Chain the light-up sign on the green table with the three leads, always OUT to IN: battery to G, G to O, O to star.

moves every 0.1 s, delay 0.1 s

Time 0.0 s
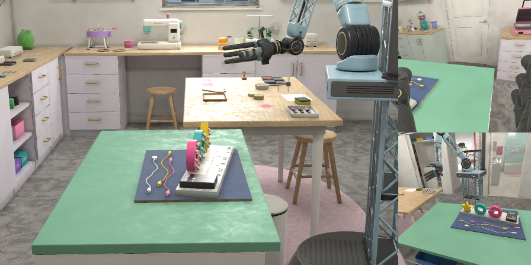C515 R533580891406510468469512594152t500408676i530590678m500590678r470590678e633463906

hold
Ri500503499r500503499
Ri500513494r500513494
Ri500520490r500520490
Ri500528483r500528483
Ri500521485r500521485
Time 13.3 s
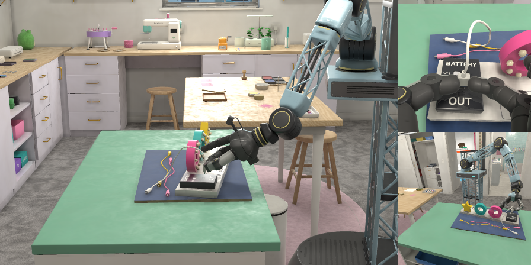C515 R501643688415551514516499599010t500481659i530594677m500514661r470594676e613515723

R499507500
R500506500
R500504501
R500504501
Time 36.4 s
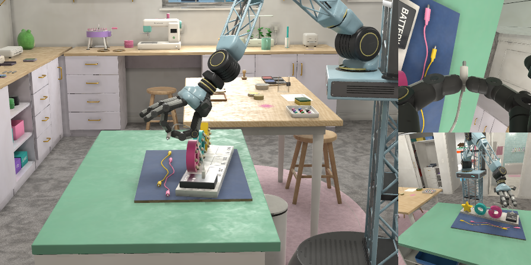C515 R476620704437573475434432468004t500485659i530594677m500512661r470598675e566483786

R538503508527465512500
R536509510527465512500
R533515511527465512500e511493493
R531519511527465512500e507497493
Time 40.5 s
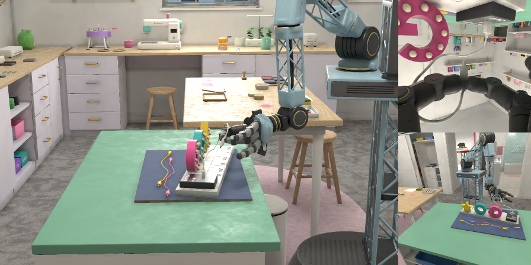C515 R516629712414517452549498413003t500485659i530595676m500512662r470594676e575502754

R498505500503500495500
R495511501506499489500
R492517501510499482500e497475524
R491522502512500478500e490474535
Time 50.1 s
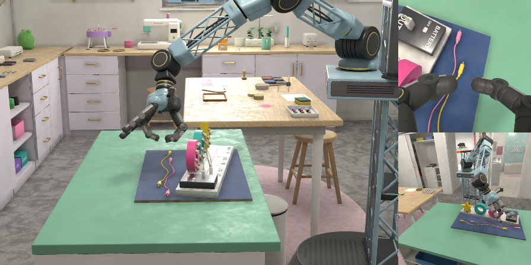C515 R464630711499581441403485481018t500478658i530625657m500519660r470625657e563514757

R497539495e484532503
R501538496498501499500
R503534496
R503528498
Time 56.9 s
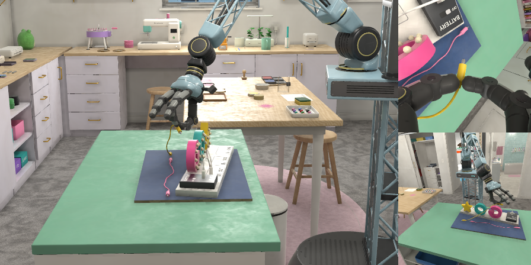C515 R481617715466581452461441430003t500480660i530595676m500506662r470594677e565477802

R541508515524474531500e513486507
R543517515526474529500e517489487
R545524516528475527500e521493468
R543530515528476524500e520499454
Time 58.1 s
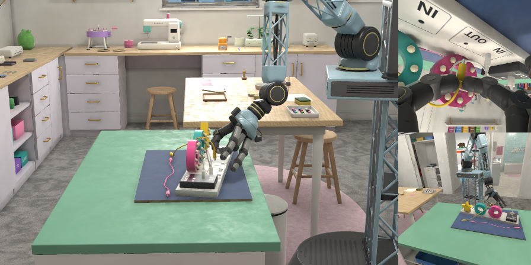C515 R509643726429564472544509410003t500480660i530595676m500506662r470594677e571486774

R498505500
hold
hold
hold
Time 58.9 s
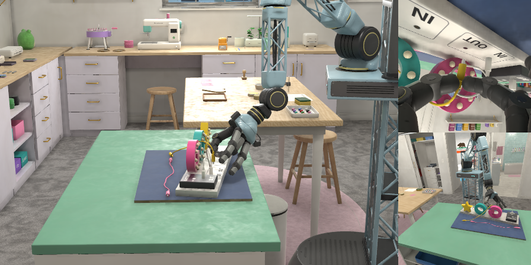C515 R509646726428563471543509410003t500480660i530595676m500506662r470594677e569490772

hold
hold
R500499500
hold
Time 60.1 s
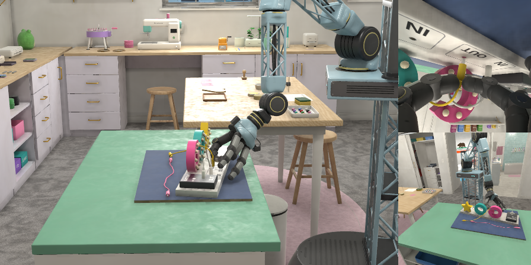C515 R508650725427563473542509409003t500480660i530595676m500506662r470594677e567493770

hold
R500502501
hold
hold
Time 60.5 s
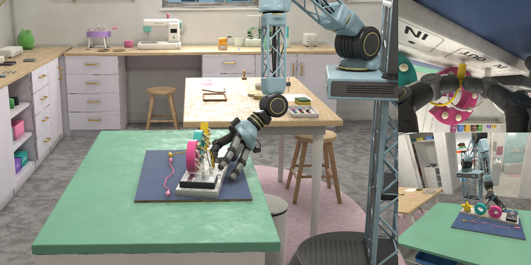C515 R508651726427563472542509409003t500480660i530595676m500506662r470594677e567494769

hold
R500502500
R500503500
hold
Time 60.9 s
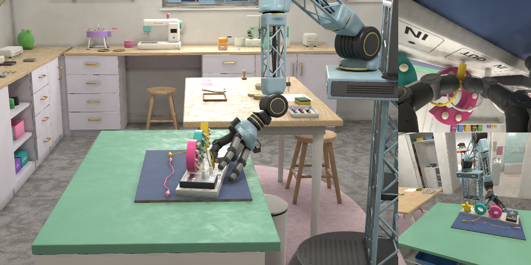C515 R509651726427563472542509409003t500480660i530595676m500506662r470594677e567495769

R501504500
hold
R500503500
hold
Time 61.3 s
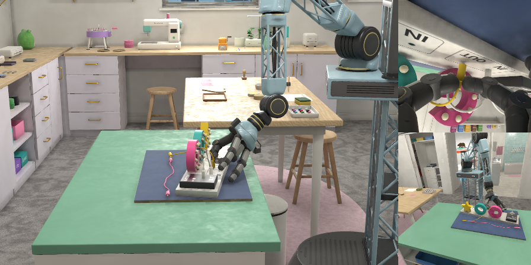C515 R509651726427563473542509409003t500480660i530595676m500506662r470594677e567495769

hold
R500504500
R500506500
R500508500
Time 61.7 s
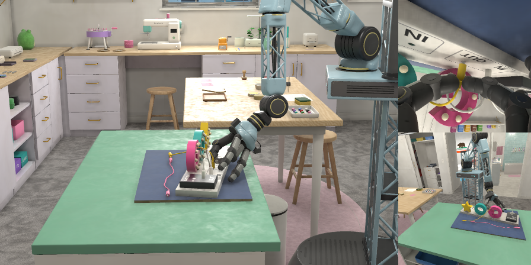C515 R509651726427563473542509409003t500480660i530595676m500506661r470594677e566495769

R500509500
hold
R500505500
hold
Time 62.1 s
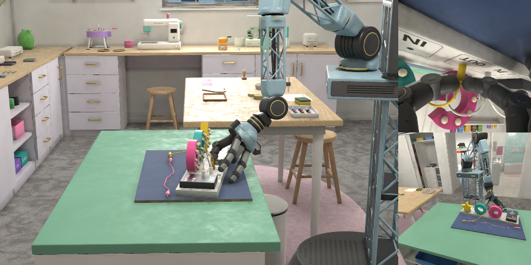C515 R509653726427563472542508410003t500480660i530595676m500506662r470594677e566496769

hold
R500502500t500514492m500480487
R500499500t500499500m500499500
Rm500501500
R501499501
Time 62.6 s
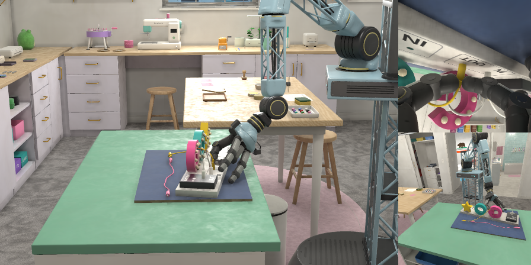C515 R509653726427563472542508410003t500480661i530595676m500506662r470594677e566496769

R505499502t500499500m500502500
R510497504t500498500i500506497m500503500r500506497e500497503
R514493506501500500500t500497498i500516492m500508499r500517491
R514487509502500500500t500495498i500517491m500511499r500520489
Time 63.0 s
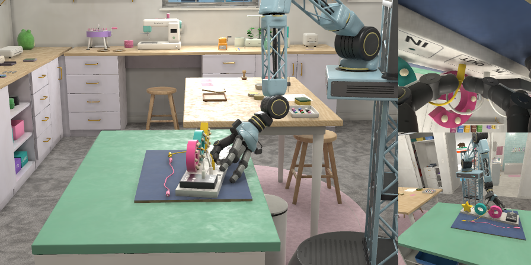C515 R511652727427563473542509410007t500479660i530598675m500509662r470597675e567494770

R513479511506501499500t500496498i500516490r500518489
R510471513509501497500t500499499i500514490r500512491
R506461515513501496500t500501499i500512491
R501455518515501496500t500503500i500508493r500505496
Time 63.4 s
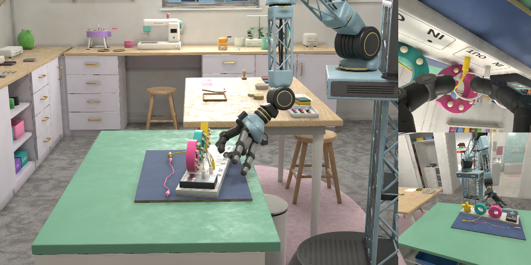C515 R516643731429567479542516410020t500475658i530619662m500519661r470618663e578481771

R500453517516501496500t500503500m500500499r500505496
R500456516515502495500i500503497r500505496e551463504
R500463513512502496500i500505496r500504496
R499472509509501497500
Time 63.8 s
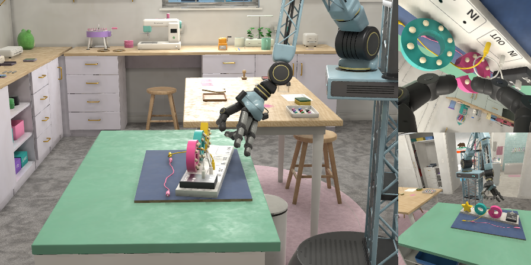C515 R516625738433574493542531415017t500478658i530621660m500519660r470622659e597466773

R499484505506501498500i500503497r500502498
hold
hold
hold
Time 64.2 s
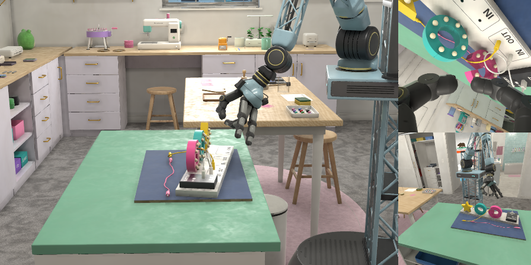C515 R516620740434575499543535417017t500478658i530625657m500519660r470625657e602464773

hold
R495497505495507498500
R489494510490515495500
R481494516485524492500
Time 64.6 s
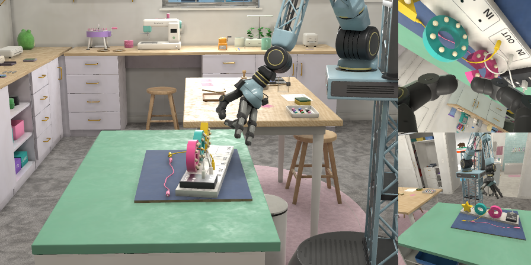C515 R516620741435576499540534415017t500478658i530625656m500519660r470625657e602464774

R478496519481529491500
R475499521480532491500
R474501523480532491500
R474504523481532492500
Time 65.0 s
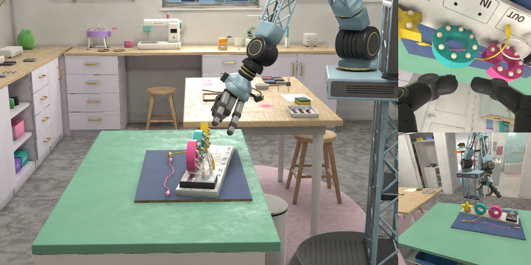C515 R506618749446584503502505400017t500478658i530625656m500519660r470625657e595463782

R474507524482532492500
R473508524483532492500
R470510526485534492500e463513532
R467514527488537491500e460519527
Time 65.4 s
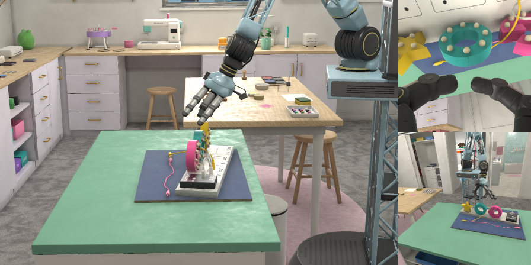C515 R497620757455589504463486408017t500478658i530625656m500519660r470625657e585465791

R463518528491540491500e455527526
R457522532496543491500e449537523
R454526535500545491500e449546511
R456529532504542493500e454552496
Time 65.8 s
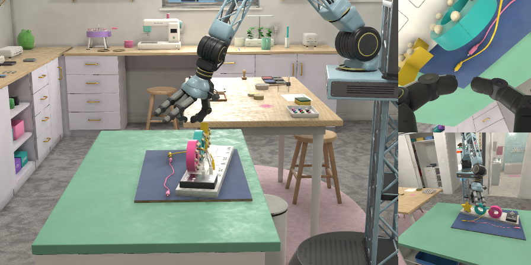C515 R482627769471595513419483444017t500478658i530625656m500519660r470625657e567475801

R462531527506537495500e460554488
R470533524507530497500e464553493
R478534520507522499500e467549503
R488534514505513500500e475539507
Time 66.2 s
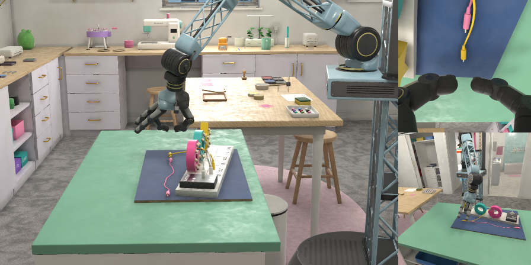C515 R466641782493595531400494497017t500478658i530625656m500519660r470625657e547501800

R496531508503507501500
R501526504
R503520502
R502511502
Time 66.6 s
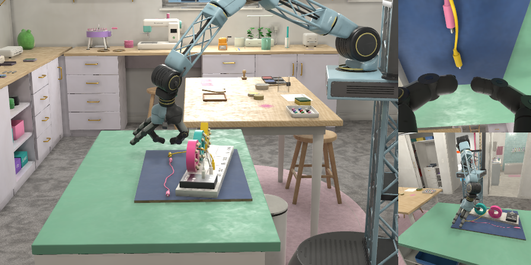C515 R464652785497594535400494507017t500478658i530625656m500519660r470625657e542509801

hold
hold
hold
hold
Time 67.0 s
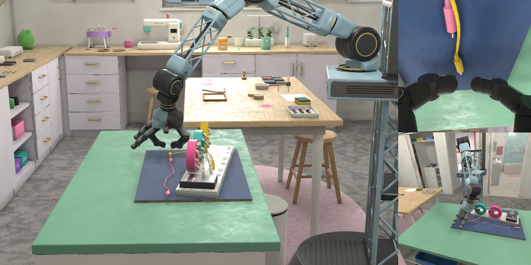C515 R465655785496594535400493506017t500478658i530625656m500519660r470625657e542510800

R500500499500499500500
R502502498503495500500
R504505496507491501500
R506509494511489502500
R505511494514489503500e508511461
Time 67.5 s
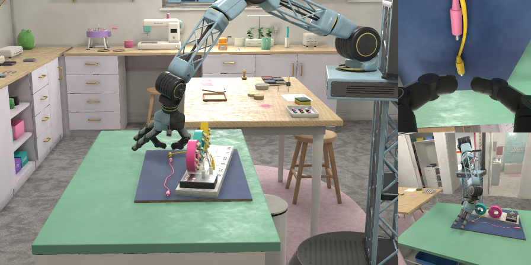C515 R466657784491590542400492496017t500478658i530625656m500519660r470625657e543511795

R503512496516493503500e508519457
R501511497516497504500e508523458
R501511498514499504500
R500508499511499504500
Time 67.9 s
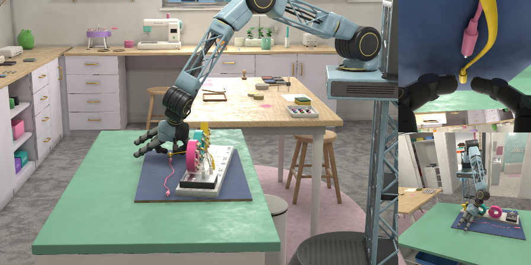C515 R466661783484581556401490488017t500478658i530625656m500519660r470625657e545517783

R500504500506500502500
R500501500
hold
Rt500502500m500499500
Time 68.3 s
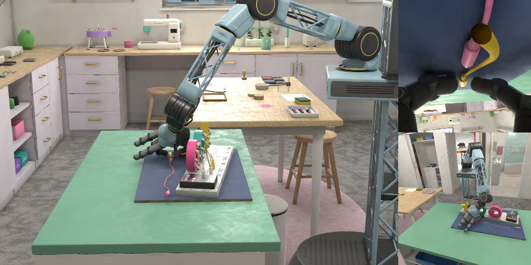C515 R466662783483576562402488487016t500479658i530625656m500519660r470625657e546523776

Rt500505500m500495500
hold
Rt500504500m500495500
Rt500504500m500495500
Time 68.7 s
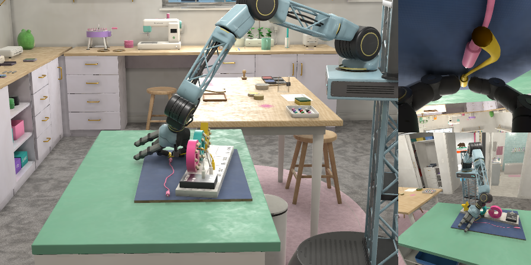C515 R467662783483576562402488487008t500483658i530625656m500514660r470625657e546523776

Rm500495500
Rt500501500m500499500
Rt500502498i500497502m500495497r500497502
Rt500504498i500494505m500493496r500494505
Rt500504498i500493506m500492496r500493506
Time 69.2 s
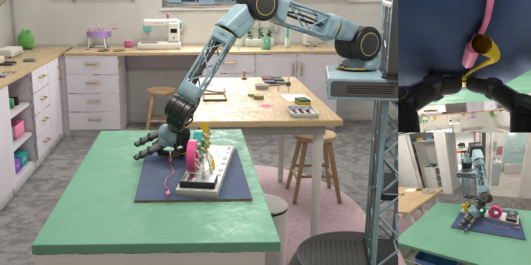C515 R467662783483576562402488487004t500484658i530623658m500512660r470623658e546523776

Rr500494505
Rt500505497i500493505m500491495r500493505
Ri500492506m500490495r500492506
Rt500506497i500492505r500492505
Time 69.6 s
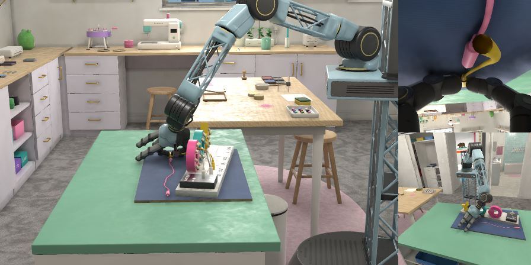C515 R467662783483576562402488487004t500484658i530617663m500512660r470616664e546523776

R500497500i500493505m500489494r500493505
R500492500t500507496i500494504m500488493r500494504
R499482499500501502500t500508496i500495503m500487493r500495503
R499473498500503504500t500508495i500495503m500486492r500496502
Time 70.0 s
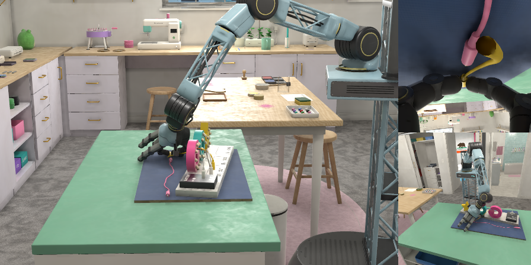C515 R466660783483576562402488487004t500484658i530607670m500512660r470607670e547520776

R499462496499505506500t500509495i500495502r500496502e512474499
R500452494498508508500i500495502m500485491r500496502e516468499
R502446491497511511500e520464497
R505444488497514514500t500510494i500498501m500484490r500497502e524464495
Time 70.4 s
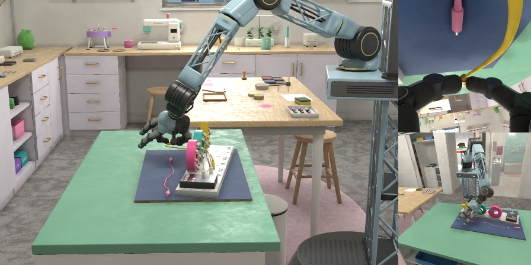C515 R466647781481576562402480493004t500484658i530601673m500512661r470602673e551512776

R510449485496518518500i500500501m500483490r500499501e528465490
R517456483494522523500t500511494i500502500m500482489r500501499e531468485
R523466481493526526500t500512493i500503499m500481488r500503498e533472481
R527476480492527528500i500503498r500504498e534478477
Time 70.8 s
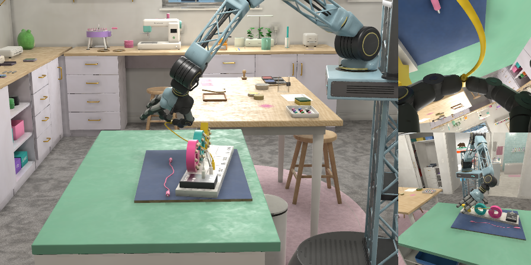C515 R470627776477575562411457518004t500484658i530601673m500512661r470600674e562497773

R529484479491527529500t500513492i500503498m500480487r500504498e535483475
R530488479490527529500i500503498m500479486e535486474
R530489480489527529500e536488474
R530494480488527529500t500514491m500478485
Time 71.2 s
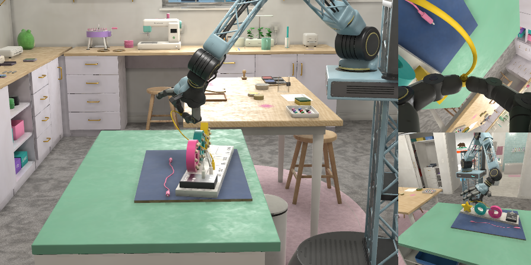C515 R481619768471573562447434553004t500484658i530604671m500512661r470605671e576489764

R530498479488527528500
R529503478487527528500t500515491i500499500m500477484
R528509477485528527500e532503472
R529514476483528527500t500516490i500498501m500475483r500499501
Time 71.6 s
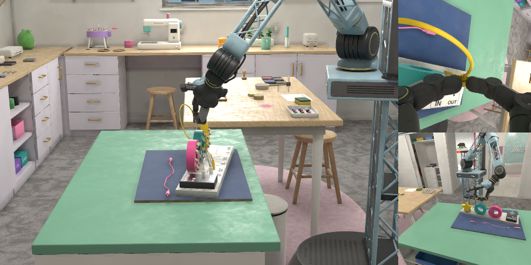C515 R493617759465571561499435576004t500484658i530605671m500512661r470605671e590486754

R529519475482528527500
R528524475482528526500t500516489m500474481r500497501
R526527476483527525500t500517489i500498501m500473481r500498501e531520468
R523530479484525523500m500473480r500498501e531525466
